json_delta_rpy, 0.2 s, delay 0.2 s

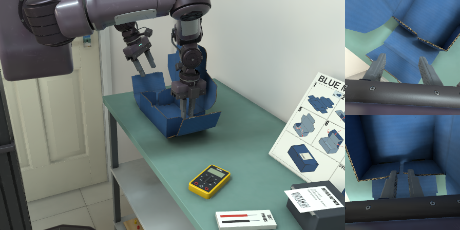R 494 -112 929, 0 -1 -100, 100 0 0, 19. L 473 185 993, 39 -18 -90, -84 -48 -26, 60. Base. Camera -39 -1013 1470, 41 78 -46, 89 -45 4

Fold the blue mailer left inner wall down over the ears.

{"right": {"grip": 0.18}, "left": {"position": {"x": 1.5, "y": 24.1, "z": -1.5}, "rotation": {"roll": -7.0, "pitch": 4.2, "yaw": 11.0}}}
